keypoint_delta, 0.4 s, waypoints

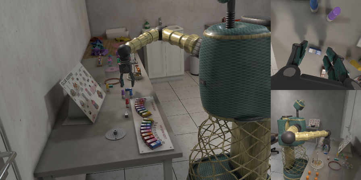R -109 592 1567, 0 100 -1, -99 1 15, 61. Base. Camera 1449, -4 38 92, 100 9 0

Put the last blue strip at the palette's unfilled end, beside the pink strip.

R500531500501500500501500502 B500500500
